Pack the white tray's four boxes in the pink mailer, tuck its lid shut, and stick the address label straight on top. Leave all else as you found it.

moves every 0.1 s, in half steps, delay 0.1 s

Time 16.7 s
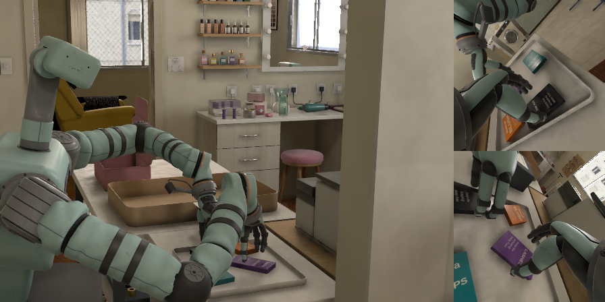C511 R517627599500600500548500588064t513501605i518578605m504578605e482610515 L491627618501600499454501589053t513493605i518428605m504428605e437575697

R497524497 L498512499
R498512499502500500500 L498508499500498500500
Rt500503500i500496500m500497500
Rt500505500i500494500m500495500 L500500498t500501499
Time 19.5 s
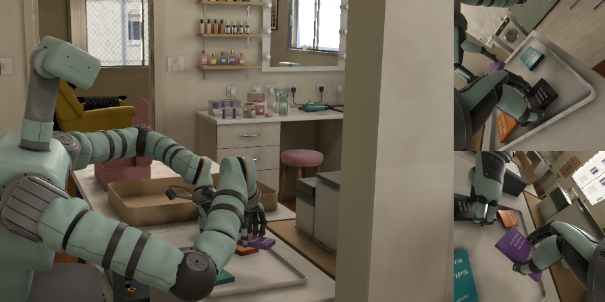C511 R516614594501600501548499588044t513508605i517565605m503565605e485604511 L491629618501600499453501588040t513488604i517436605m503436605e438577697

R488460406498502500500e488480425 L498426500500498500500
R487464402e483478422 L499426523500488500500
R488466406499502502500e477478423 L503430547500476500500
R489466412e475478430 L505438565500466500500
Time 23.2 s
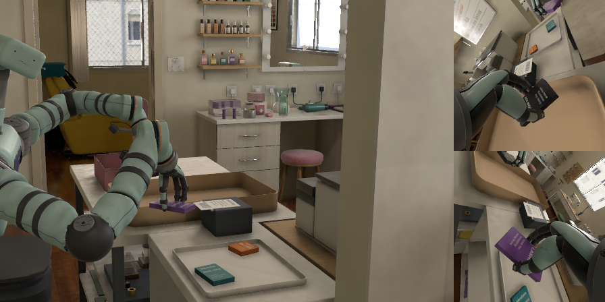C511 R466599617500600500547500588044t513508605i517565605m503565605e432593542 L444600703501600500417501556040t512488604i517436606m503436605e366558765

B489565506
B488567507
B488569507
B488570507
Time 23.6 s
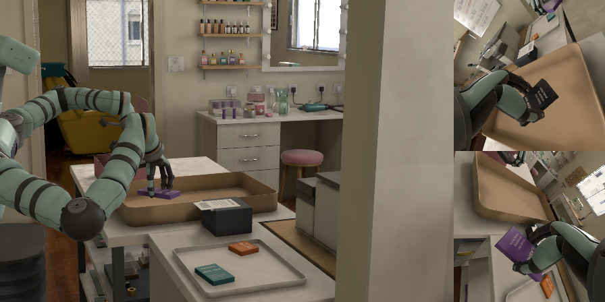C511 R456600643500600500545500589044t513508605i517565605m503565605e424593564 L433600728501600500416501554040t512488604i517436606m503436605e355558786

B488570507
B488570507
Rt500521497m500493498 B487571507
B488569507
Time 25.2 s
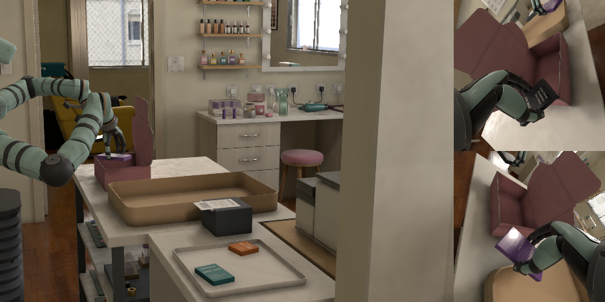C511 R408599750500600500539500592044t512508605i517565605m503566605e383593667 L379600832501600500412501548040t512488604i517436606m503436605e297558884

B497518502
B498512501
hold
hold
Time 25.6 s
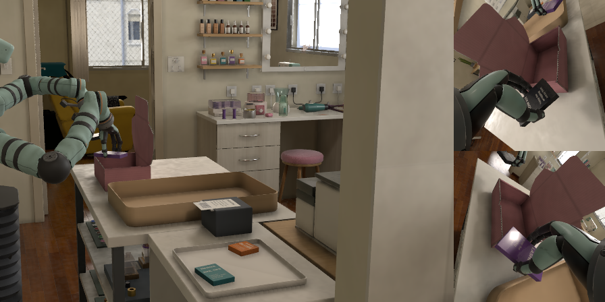C511 R404599758500600500538500593044t512508605i517565605m503566605e379593675 L374600840501600500412501547040t512488604i517436606m503436605e292558891

hold
hold
hold
Rt502521497
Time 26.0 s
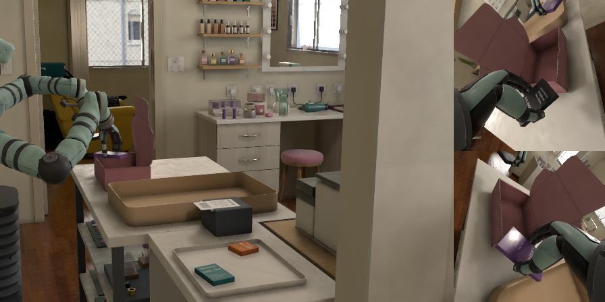C511 R404600757500600500538500593044t512508605i517565605m503566605e379593675 L375600839501600500412501547040t512488604i517436606m503436605e292558891

hold
hold
hold
R498500511500492500500
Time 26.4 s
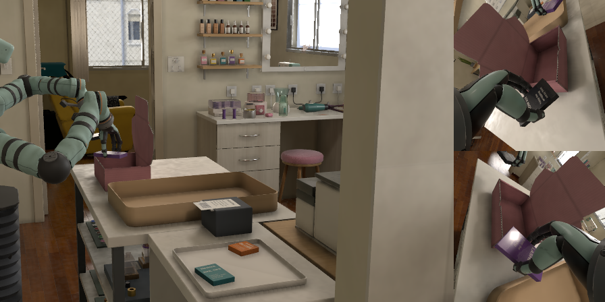C511 R404599757500600500538500593044t512508605i517565605m503565605e379593675 L374600840501600500412501547040t512488604i517436606m503436605e292558891

R500502527500482500500
R502504541500474500500
R501506553502466500500
R501508564502458500500
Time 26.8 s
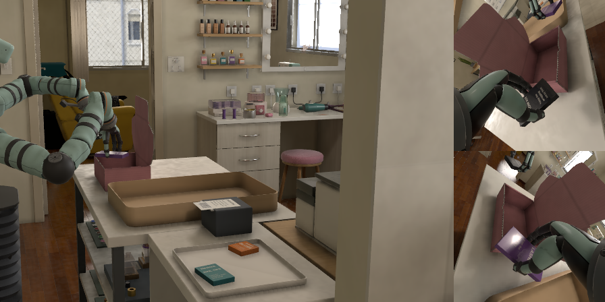C511 R405601763500600500526500596044t512508605i517565605m503565605e381595681 L374600840501600500412501547040t512488604i517436606m503436605e292558891

R503510571501454498500
R504510575501452498500e515512595
R504510575502452500500e511508596
R501520565502458500500e504506583
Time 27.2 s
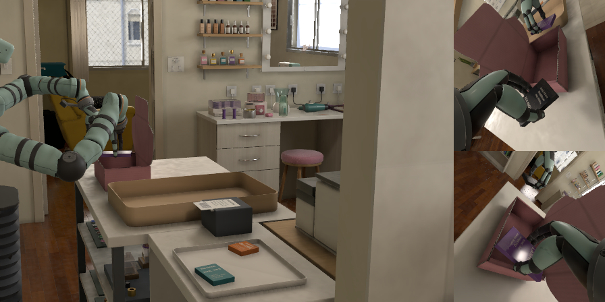C511 R406603778500600500492500600044t512508605i517565605m503565605e385597699 L374600840501600500412501547040t512488604i517436606m503436605e292557891

R500532551501466498500e498512566
R498550527501480498500e489528538
R498570509e483546514
R500574500e481550505
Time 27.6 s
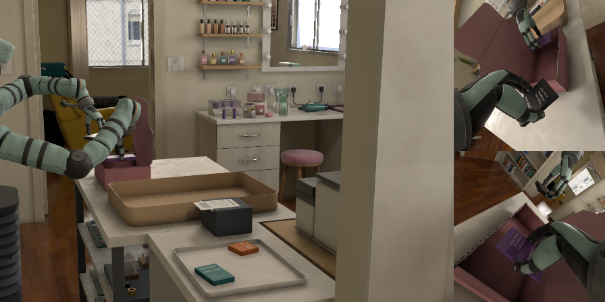C511 R406611790499600501466499594044t512508605i517565605m503565605e385601713 L374600840501600500412501547040t512488604i517436606m503436605e292557891

R499572496500500500500e480548503
R497558497
R498542499
R498528499
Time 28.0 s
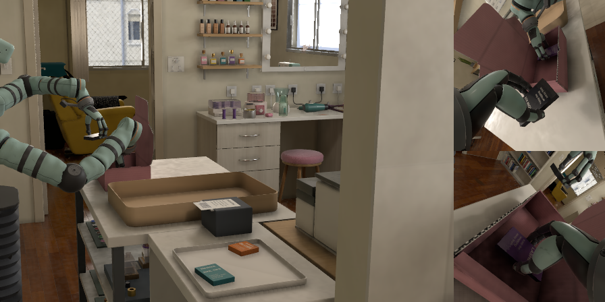C511 R406627790499600501466499594044t512508605i517565605m503565605e381611713 L374600840501600500412501547040t512488604i517436606m503436605e292558891

R500518498
R499508496
Rt502516498i500490498m500495499
R500500498t501505500i500497500m500498500
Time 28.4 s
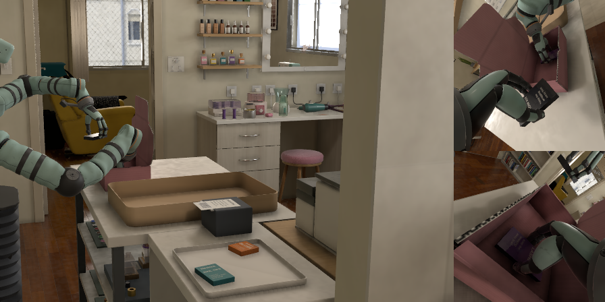C511 R406632791499600501466499594044t512509605i517565605m503566605e379613713 L374600840501600500412501547040t512488604i517436606m503436605e292558891

Rt500499500i500501500m500501500
Rt500499500i500501500m500501500
Rt500499500i500502500m500502500
Rt500498500i500502500m500503500
Rt500494500i500507500m500508500
Rt500492500i500511500m500510500
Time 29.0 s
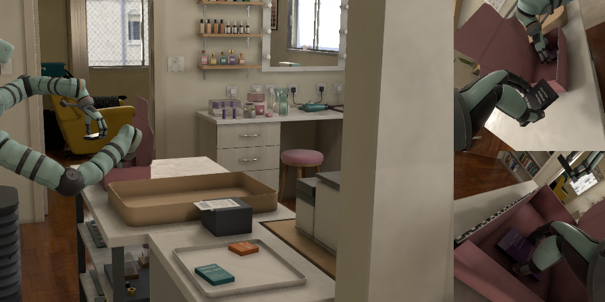C511 R407632791499600501466499594049t512506604i517568605m503568605e379613713 L374600840501600500412501547040t512488604i517436606m503436605e292558891

Ri500511500m500510500
Rt501494500
R497494497t501500500i500500499m500503500
R498472499t500505500i500497500m500498500
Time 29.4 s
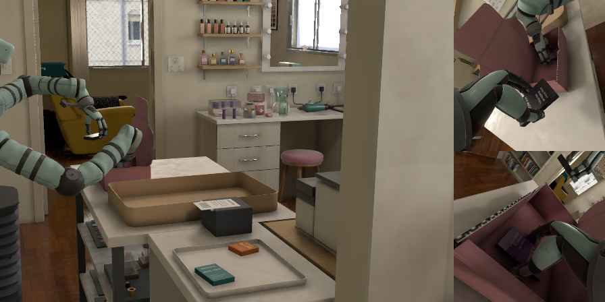C511 R407632791499600501466499594066t512499605i517579606m503577605e379613713 L374600840501600500412501547040t512488604i517436606m503436605e292558891

R498444499t500513501i500493501m500494500 L499496496500502500500
R497420497t500519500i500489501m500492500 L507498488500508500500
R497404497t500495500i500504500m500505501 L517502475500516500500
R498402490500506500500t500486499i500511499m500510500 L526504465500526500500
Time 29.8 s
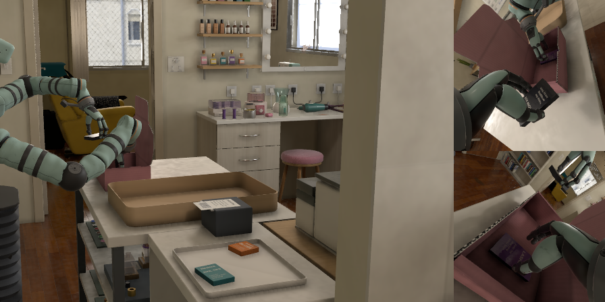C511 R406622791500600501466499594050t513510605i517572606m503573605e382607712 L375600839501600500413501550040t512488604i517436606m503436605e294558891

R495412479500516500500m500510500e517456484 L537506456500532500500m501507498
R491442461500532500500e507480459 L546508446500540500500
R489470445500546500500e499496435 L552508436500548498500
R485478431500558502500e492498417 L554508433500550498500
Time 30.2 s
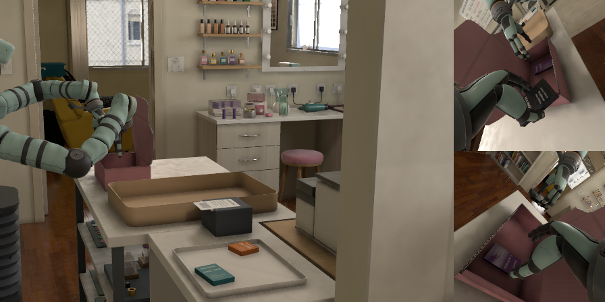C511 R405604786500600500479500598073t513497605i517582605m503582605e386598707 L384602830500600499428500569040t512488604i517436606m504436605e307562887

R482476424500566502500t500499500e489488410 L552512436500548498500
R482476424500568500500e485476411 L544520444500540498500
R482478426500566500500e482464418 L535532457501532498500
R484478434499560502500e483460428 L519552475501518498500
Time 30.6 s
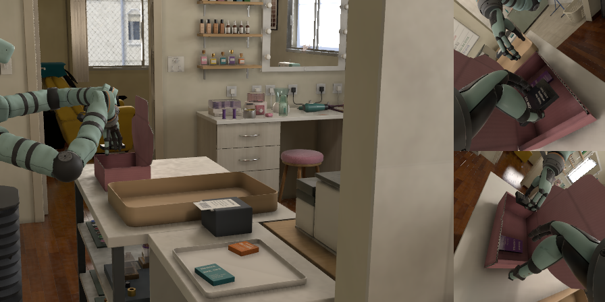C511 R402600770501600501528499596075t513496604i517583605m503583605e383595687 L395606816500600499457501590040t512488604i518436606m504436605e325569876

R486480442499554502500e484458444 L506568492500506498500
R487484454499544502500 L500574500
R489486464499534502500 L497572503500500500500
R491488473500526500500 L496556501
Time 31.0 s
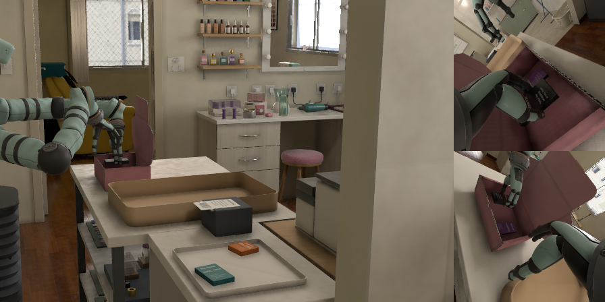C511 R399596757501600501564499577075t513495604i517583605m503583605e379585673 L398620813500600499466501594040t512488604i518436606m504436605e329579872

R493492481500518500500 L498540500
R495494489498510500500 L498528500
R497496497 L498520500
L496508501
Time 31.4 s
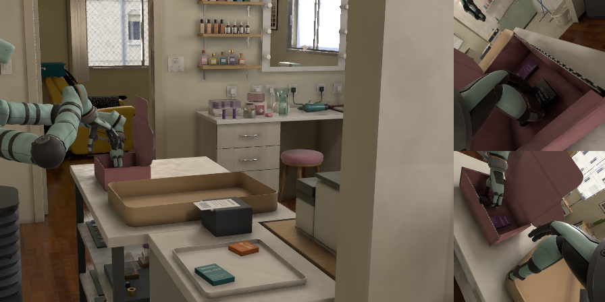C511 R398595752500600500575500566075t513495604i517583605m503583605e377580668 L399631813500600499466501594040t512488604i518436606m504436605e329585871

L496500501
hold
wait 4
R497496503
hold
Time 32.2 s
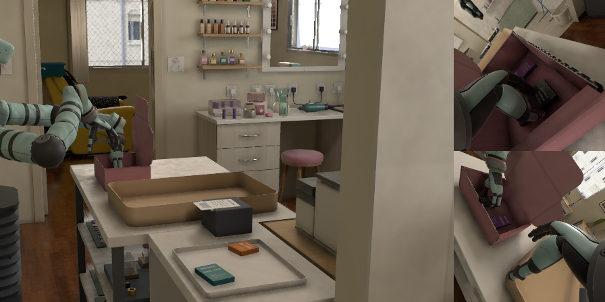C511 R398595752500600500575500566075t513495604i517583605m503583605e377580669 L398632813500600499466501594040t512488604i517436606m504436605e329586871

hold
R498498500
L498496500
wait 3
Lt502482497i500511498m500506499
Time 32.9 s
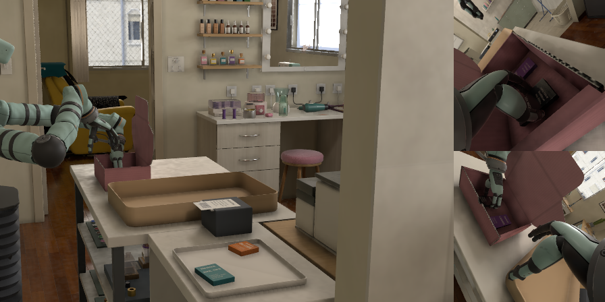C511 R398595753500600500575500566075t513495604i517583605m503583605e378580669 L399632813500600499466501594040t513488604i518436606m504436605e329586871

Lt501493499i500505499m500502499
Lt500501500i500499500m500499500
Lm500499500
Lt500501500i500498500m500498500
Lt500502500i500498500m500498500
Lt500504500i500495500m500496500
Lt500505500i500493500m500494500
Lt500503500
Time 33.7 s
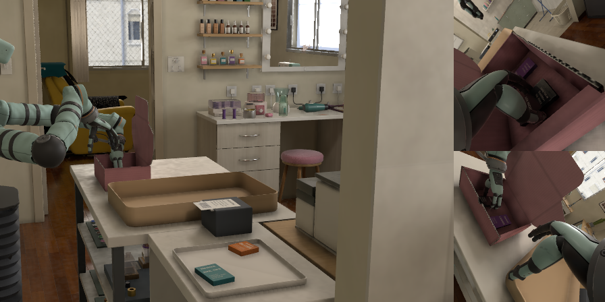C511 R398595753500600500575500566075t513495604i517583605m503583605e378580669 L399632813500600499466501594049t513493604i518431606m504431605e329586871

Lt500501500
hold
L498478499
L496454499
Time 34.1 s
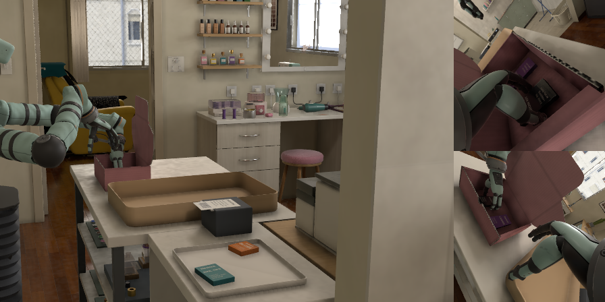C511 R398595753500600500575500566075t513495604i517583605m503583605e378580669 L398632813500600499466501594055t513495604i518427606m504428605e329586871

L496428501
L498408500t500501500i500498500m500498501
L493402504500494500500t500507500i500493500m500492501
L484408512500486500500t500509500i500490500m500490500
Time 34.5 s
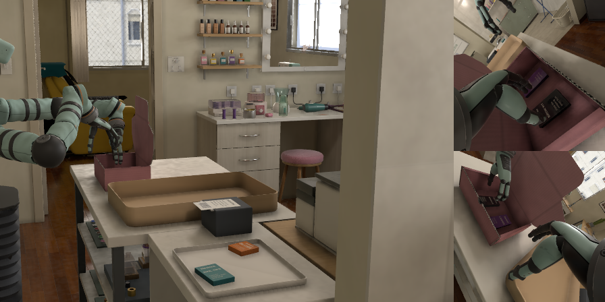C511 R398595753500600500575500566075t513495604i517583605m503583605e378580669 L398615813500600499465501594057t512495604i518426606m504426605e329578872

L471434524500472500500t500508500
L459464535500458500500
L447476544500446500500e431456548
L438478552500436502500
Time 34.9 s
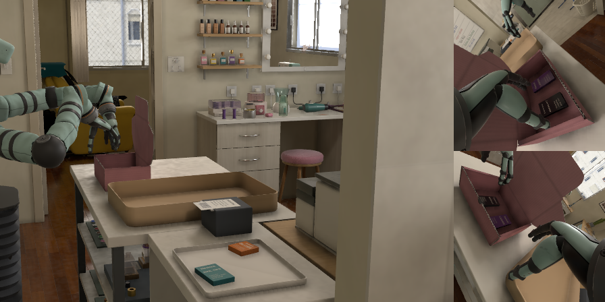C511 R398595753500600500575500566075t513495604i517583605m503583605e378580669 L390602820501600500437501578075t512505604i518417606m504417605e317565882

L437476552499434502500
L437476552499434502500
L441478547500438502500
L450480541500446502500
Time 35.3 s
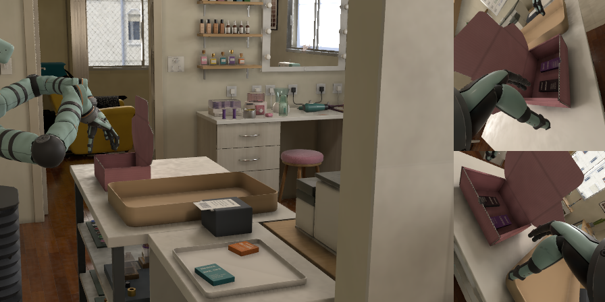C511 R398595753500600500575500566075t513495604i517583605m503583605e378580669 L378598831501600500410501543075t512505604i518417606m504417605e302557888

L459484535500454502500
L466486529500462502500
L474490521500472502500
L483492514502482500500
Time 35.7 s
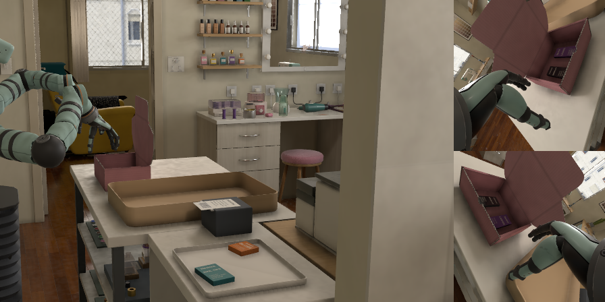C511 R398595753500600500575500566075t513495604i517583605m503583605e378580669 L369595838500600500401500511075t512505604i518417606m504417605e290552890

L489494507500490500500
hold
L498496500
hold
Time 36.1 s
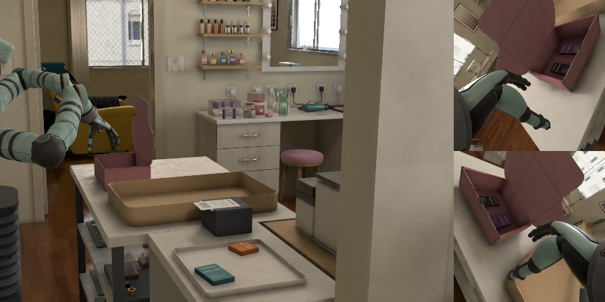C511 R398595753500600500575500566075t513495604i517583605m503583605e378580669 L368595840500600500400500504075t512505604i518417606m504417605e288551890

hold
hold
R498496499
R497496497
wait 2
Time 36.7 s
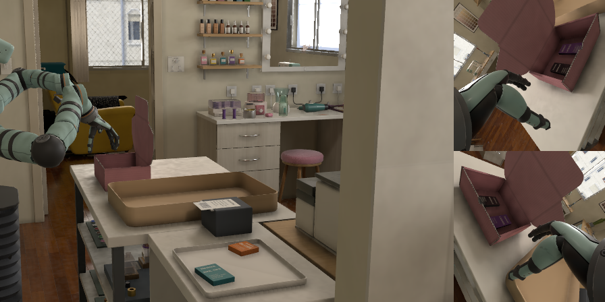C511 R398595752500600500575500566075t513495604i517583605m503583605e377580669 L368595840500600500400500504075t512505604i518417606m504417605e288551890

hold
B500498500
B501493500
B502486499
B503480499
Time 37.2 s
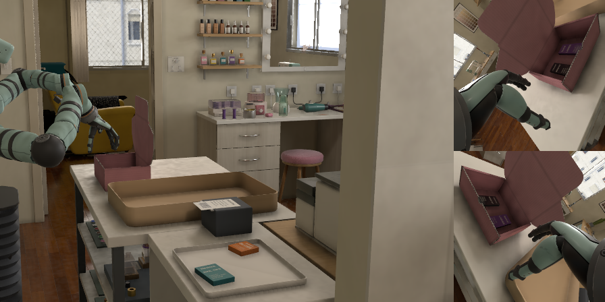C511 R398595752500600499575500566075t513495604i517583605m503583605e378580667 L368595839500600499400500505075t512505604i518417606m504417605e288551889

B504475499
B505469498
B506463498
B506458498
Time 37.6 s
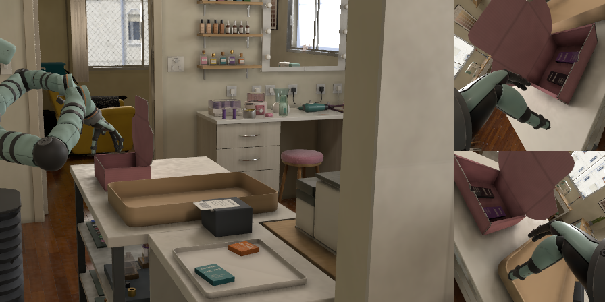C511 R404595741500600500575500566075t513495604i517583605m503583605e383580657 L374595829500600500400500505075t512505604i518417606m504417605e295551879

B507454498
B508449497
B509445497
B509442497
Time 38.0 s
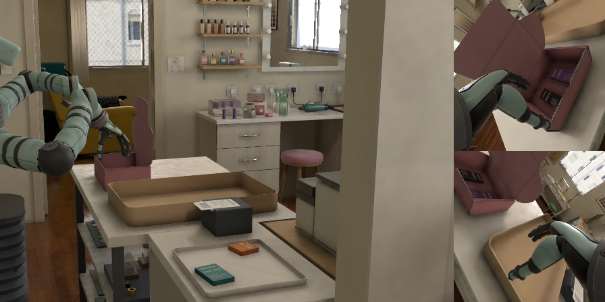C511 R414595722500600499576500565075t513495604i517583605m503583605e392580638 L384595810500600499400500506075t512505604i518417606m504417605e305551861

B509438497
B510435497
B510433497
B510431496
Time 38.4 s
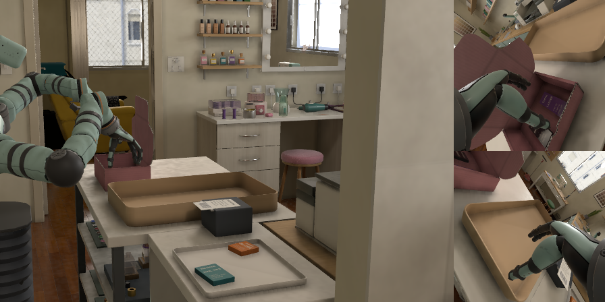C511 R426595696500600500576500565075t513495604i517583605m503583605e404580613 L398595784500600499400500507075t512505604i518417606m504417605e319551836

B511430496
B511430497
B511429497
B511429496
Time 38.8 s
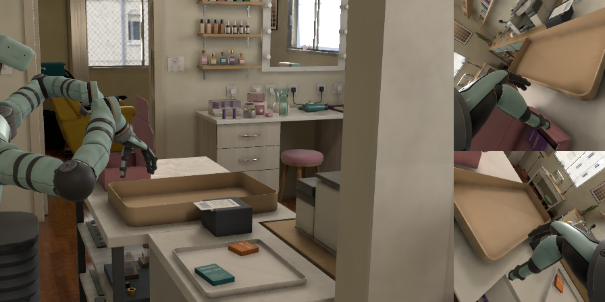C511 R441595666500600500577500564075t513495604i517583605m503583605e417580583 L413595755500600500400500508075t512505604i518417606m504417605e335551808

B510431496
B510432497
B510434497
B510437497
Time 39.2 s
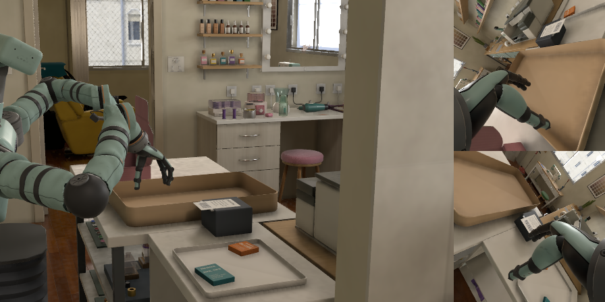C511 R455595637500600500578500563075t513495604i517583605m503583605e430580554 L428595725500600500400500509075t512505604i518417606m504417605e350551779

B509440497
B508443497
B508447497
B508451497
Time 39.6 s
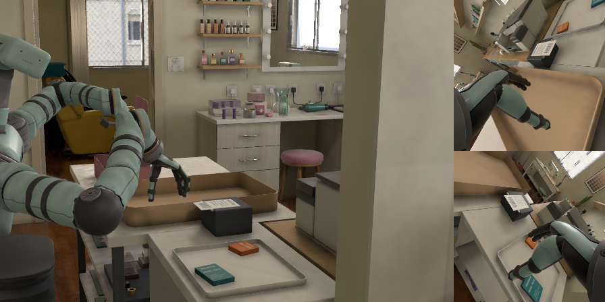C511 R467595610500600500578500562075t513495604i517583605m503583605e441580528 L441595699500600500400500510075t512505604i518417606m504417605e363551754

B507456498
B506461498
R497496505500500500500 B505466498
B504471499
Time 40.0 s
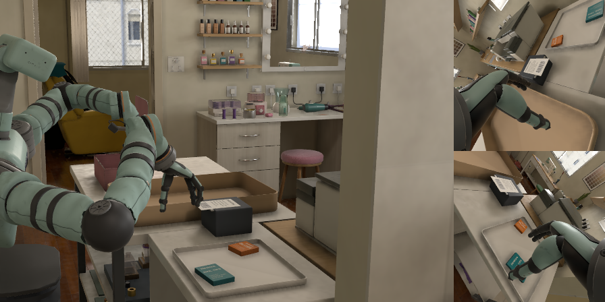C511 R475595591500600500579500562075t513495604i517583605m503583605e449580509 L450595680500600500401500510075t512505604i518417606m504417605e373551736

B503477499
B503483499
B502489500
L497498505500500500500 B501495500
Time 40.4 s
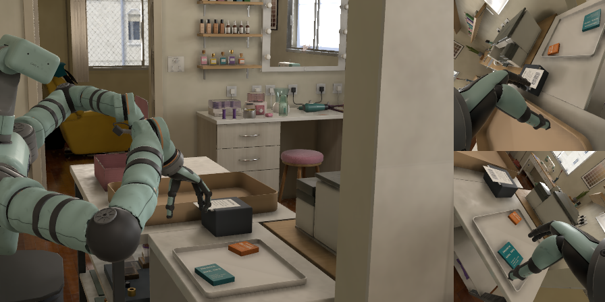C511 R480595581500600500579500561075t513495604i517583605m503583605e453580499 L454594670500600500401500511075t512505604i518417606m504417605e378551726

B503493499
B510481499
B516469499
B519463498
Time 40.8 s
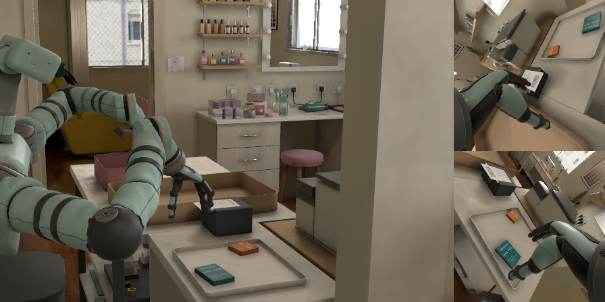C511 R481594579501600499579500561075t513495604i517583605m503583605e457580494 L456594668501600499401501511075t512505604i518417606m504417605e382550721

B519463498
B515471499
B507486499
hold
